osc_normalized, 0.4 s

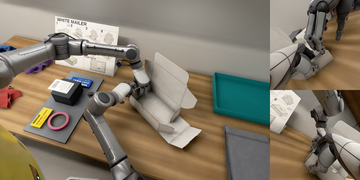R 571 170 87, 41 10 -91, 89 16 42, 65, tips 12 10 134, 25 92 135, 7 92 135, -11 44 71. L 663 170 43, 1 4 -100, 10 99 4, 6, tips 17 -41 132, 25 -63 134, 7 -62 133, -11 -47 61. Base. Camera 233 -254 754, 45 48 -76, 75 -66 3

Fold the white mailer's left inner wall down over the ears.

[0.010, 0.016, -0.008, 0.000, 0.000, 0.000, -0.26, 0.000, 0.000, 0.000, 0.000, 0.000, 0.000, 0.000, 0.000, 0.000, 0.000, 0.000, 0.000, 0.000, -0.002, 0.001, 0.000, 0.000, 0.000, 1.00, 0.000, 0.000, 0.000, 0.000, 0.000, 0.000, 0.000, 0.000, 0.000, 0.000, 0.000, 0.000, 0.000, 0.000, 0.000]
